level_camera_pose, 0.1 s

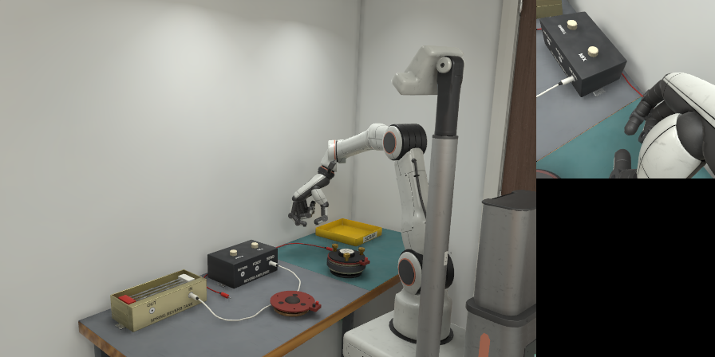R 161 508 1626, 15 95 -26, -96 21 21, 12, tips 24 43 155, 25 90 156, 9 61 105, -14 57 94, -30 56 84. Camera 1489, 0 20 98, 100 -1 0
R540627656515595474404521521012t500500500i500500500m500500500r500500500l500500500

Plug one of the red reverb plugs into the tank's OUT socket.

R547627664513595473401515507012
